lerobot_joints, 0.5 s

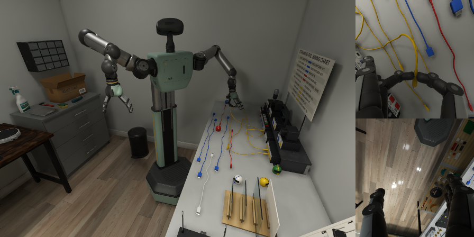R joints 31 130 -26 136 -72 31 56, 268 -467 368, 0 0 -100, 42 91 0, 126, tips 0 -75 145, 23 74 147, 0 74 147, -23 74 147. L joints 69 123 -107 125 -41 -10 93, 218 552 114, 23 2 -97, -96 -12 -23, 2, tips 0 12 128, 23 -89 140, 0 -8 130, -23 -82 144. Torso joints 816. Base. Camera 1203 -612 764, -77 44 -46, 51 86 -2
{"right_j1.pos": 31.3, "right_j2.pos": 130.0, "right_j3.pos": -26.3, "right_j4.pos": 135.9, "right_j5.pos": -71.7, "right_j6.pos": 30.8, "right_j7.pos": 56.0, "right_grip.pos": 100, "right_thumb_x.pos": 0.0, "right_thumb_y.pos": -75.3, "right_thumb_z.pos": 145.1, "right_index_x.pos": 23.0, "right_index_y.pos": 73.7, "right_index_z.pos": 146.7, "right_middle_x.pos": 0.0, "right_middle_y.pos": 73.7, "right_middle_z.pos": 146.7, "right_ring_x.pos": -23.0, "right_ring_y.pos": 73.7, "right_ring_z.pos": 146.7, "left_j1.pos": 68.5, "left_j2.pos": 122.5, "left_j3.pos": -106.5, "left_j4.pos": 125.3, "left_j5.pos": -40.9, "left_j6.pos": -10.1, "left_j7.pos": 92.7, "left_grip.pos": 2, "left_thumb_x.pos": 0.0, "left_thumb_y.pos": 12.1, "left_thumb_z.pos": 127.6, "left_index_x.pos": 23.0, "left_index_y.pos": -88.8, "left_index_z.pos": 140.2, "left_middle_x.pos": 0.0, "left_middle_y.pos": -7.8, "left_middle_z.pos": 130.1, "left_ring_x.pos": -23.0, "left_ring_y.pos": -82.1, "left_ring_z.pos": 143.7, "t1.pos": 815.8, "forward.pos": 0.0, "left.pos": 0.0, "turn_left.pos": 0.0}

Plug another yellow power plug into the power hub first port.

{"right_j1.pos": 31.5, "right_j2.pos": 130.2, "right_j3.pos": -26.5, "right_j4.pos": 136.0, "right_j5.pos": -71.7, "right_j6.pos": 30.8, "right_j7.pos": 55.9, "right_grip.pos": 100, "right_thumb_x.pos": 0.0, "right_thumb_y.pos": -75.3, "right_thumb_z.pos": 145.1, "right_index_x.pos": 23.0, "right_index_y.pos": 73.6, "right_index_z.pos": 146.8, "right_middle_x.pos": 0.0, "right_middle_y.pos": 73.6, "right_middle_z.pos": 146.8, "right_ring_x.pos": -23.0, "right_ring_y.pos": 73.6, "right_ring_z.pos": 146.8, "left_j1.pos": 68.5, "left_j2.pos": 122.7, "left_j3.pos": -106.6, "left_j4.pos": 125.4, "left_j5.pos": -40.8, "left_j6.pos": -10.1, "left_j7.pos": 92.6, "left_grip.pos": 0, "left_thumb_x.pos": 0.0, "left_thumb_y.pos": -6.9, "left_thumb_z.pos": 113.3, "left_index_x.pos": 23.0, "left_index_y.pos": -89.1, "left_index_z.pos": 140.2, "left_middle_x.pos": 0.0, "left_middle_y.pos": 23.2, "left_middle_z.pos": 101.0, "left_ring_x.pos": -23.0, "left_ring_y.pos": -81.8, "left_ring_z.pos": 143.9, "t1.pos": 815.9, "forward.pos": 59.4, "left.pos": -69.3, "turn_left.pos": 0.1}
